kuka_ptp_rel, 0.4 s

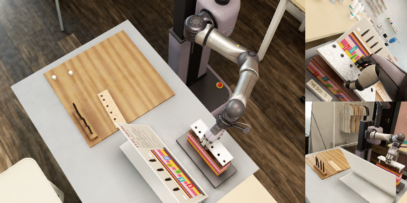R joints 90 -20 -107 81 76 -74 27, 518 -419 201, 0 0 -100, 3 -100 0, 50, tips 13 7 105, 18 69 105, 3 69 105, -11 69 102. Torso joints 728. Base. Camera 801 -876 1576, -38 24 -90, 58 82 -2

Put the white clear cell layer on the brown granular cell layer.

PTP_REL {A1 -0.55, A2 -0.60, A3 0.65, A4 1.55, A5 1.04, A6 1.55, A7 -0.85}
GRIP(34.5)
SET_index({index_x 0.5, index_y 1.1, index_z 0.0})
